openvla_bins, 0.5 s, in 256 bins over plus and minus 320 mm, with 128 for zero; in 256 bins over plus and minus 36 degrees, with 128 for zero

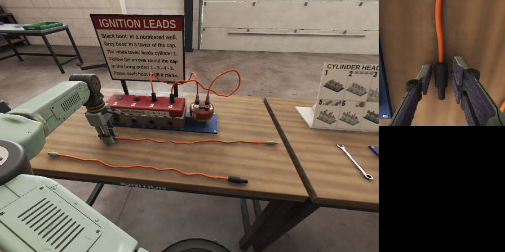R -348 46 679, 0 76 65, -5 65 -76, 31. Base. Camera 498, 0 -76 -65

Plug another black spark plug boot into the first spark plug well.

128 128 128 128 128 128 0 128 128 128
